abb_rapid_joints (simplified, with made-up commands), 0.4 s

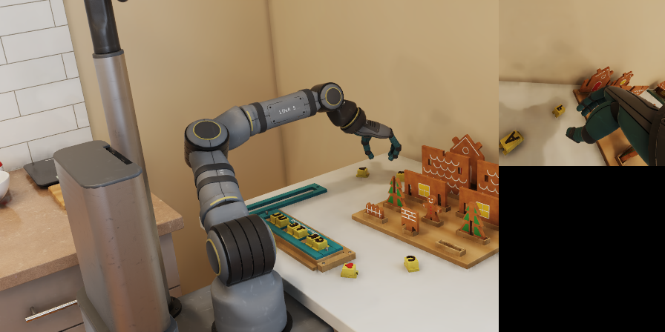R joints 97 -62 90 86 48 51 52, 565 221 88, 26 24 -94, 72 -69 3, 33, tips 12 16 104, 18 61 105, 3 62 105. Torso joints 446. Base. Camera -356 -877 618, 43 83 -35, 86 -49 -12
MoveAbsJ [96.7,-62.2,90.1,85.5,47.8,51.0,52.5], v10, fine, tool0;
g_MoveTo 32.7;
Set_thumb [12.4,16.5,104.5];
Set_index [17.5,61.4,105.2];
Set_middle [3.4,62.3,105.4];
Set_torso [446.2];
Set_base [0.0,0.0,0.0];

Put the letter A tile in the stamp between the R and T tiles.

MoveAbsJ [104.1,-73.8,90.6,61.0,46.2,65.7,79.5], v300, fine, tool0;
g_MoveTo 32.6;
Set_thumb [12.6,16.2,104.5];
Set_middle [3.0,62.7,105.6];
Set_base [-0.1,0.1,0.0];
